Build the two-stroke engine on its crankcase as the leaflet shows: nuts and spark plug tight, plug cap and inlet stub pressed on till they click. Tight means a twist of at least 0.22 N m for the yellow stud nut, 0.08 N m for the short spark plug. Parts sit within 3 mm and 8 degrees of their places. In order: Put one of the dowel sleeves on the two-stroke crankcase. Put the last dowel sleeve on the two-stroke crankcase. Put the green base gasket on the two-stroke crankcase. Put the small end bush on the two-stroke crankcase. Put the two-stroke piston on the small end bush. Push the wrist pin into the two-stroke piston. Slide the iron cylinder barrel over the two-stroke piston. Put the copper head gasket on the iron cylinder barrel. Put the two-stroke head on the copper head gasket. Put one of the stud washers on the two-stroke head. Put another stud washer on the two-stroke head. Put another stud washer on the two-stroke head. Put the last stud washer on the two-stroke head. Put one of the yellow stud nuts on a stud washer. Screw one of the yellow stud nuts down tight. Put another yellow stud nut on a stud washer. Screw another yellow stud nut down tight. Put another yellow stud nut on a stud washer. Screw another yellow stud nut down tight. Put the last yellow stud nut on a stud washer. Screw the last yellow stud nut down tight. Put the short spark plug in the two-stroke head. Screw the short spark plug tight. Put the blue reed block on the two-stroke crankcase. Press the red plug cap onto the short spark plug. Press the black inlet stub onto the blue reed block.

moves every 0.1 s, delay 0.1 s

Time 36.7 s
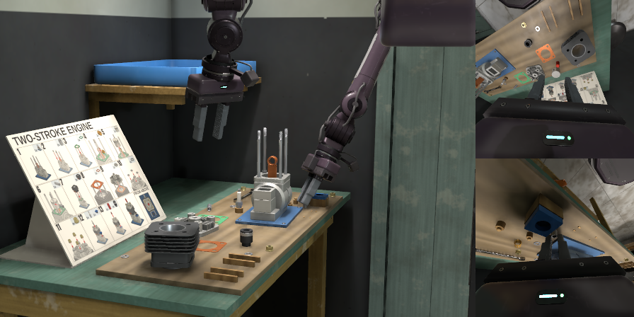C509 R543607716454586481539500408011e607478736 L484548609483597520423500436040e501446529

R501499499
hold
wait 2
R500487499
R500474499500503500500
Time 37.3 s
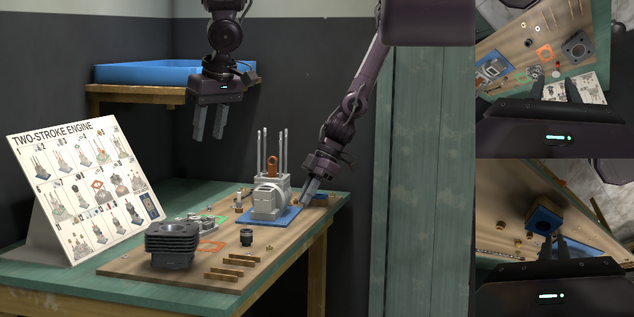C509 R543607716454586481539500408011e607478736 L484548609483597520423500436040e501446529

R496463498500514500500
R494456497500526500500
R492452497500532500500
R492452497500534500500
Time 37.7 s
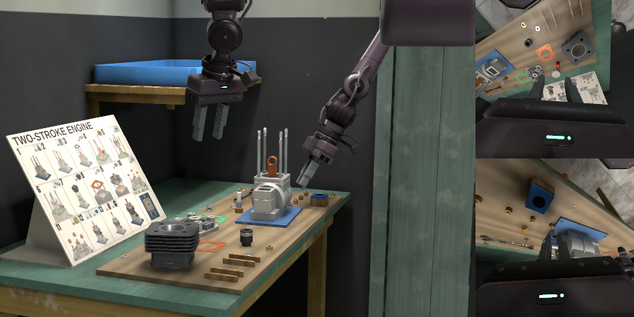C509 R541592715451587491518500402012e617470737 L484548609483597520423500436040e501446529

R492453497500535500500
R493455496500535500500
R494460497500531500500
R495465497500527499500
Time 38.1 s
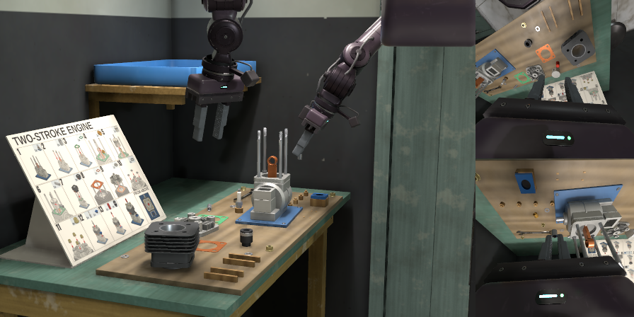C509 R538571714453587517465499406011e623464737 L484548609483597520423500436040e501446530

R496468496500525499500
R495472496501523499500e458506504
R494475496501522499500e447506501
R494476496501522499500e442505497
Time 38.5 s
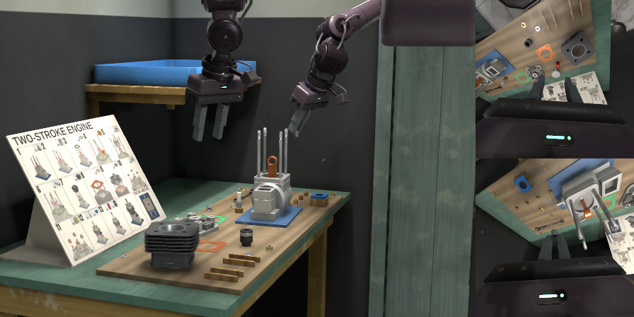C509 R535557713463587533432499426011e613465738 L484548609483597520423500436040e501446530

R494482494500520499500e442495494
R493488491500517499500e439476491
R493490493501515499500e440462485
R494489495501515499500e449463482
